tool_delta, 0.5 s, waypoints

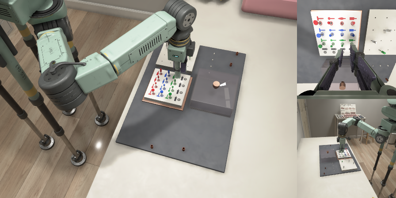R 58 753 610, 2 100 0, 31 -1 95, 18. Base. Camera 1628, -5 83 55, 100 6 0

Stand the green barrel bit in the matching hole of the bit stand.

R483600499501501500500 B500500500
